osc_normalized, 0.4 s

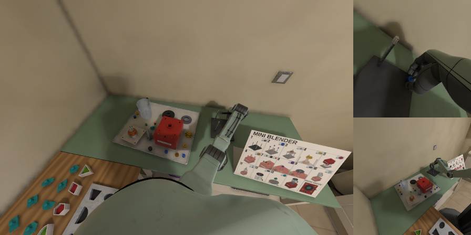R 422 -691 46, -7 -7 -99, 65 -76 1, 26, tips 19 34 149, 31 78 150, 9 79 150, -14 48 79. Base. Head -29 49. Camera 98 -38 772, 57 -31 -76, -48 -88 0

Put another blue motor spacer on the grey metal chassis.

[0.000, -0.001, 0.174, 0.000, 0.000, 0.000, 0.54, 0.000, 0.000, 0.000, 0.000, 0.000, 0.000, 0.000, 0.000, 0.000, 0.000, 0.000, 0.000, 0.000, 0.000, 0.000, 0.000, 0.000]
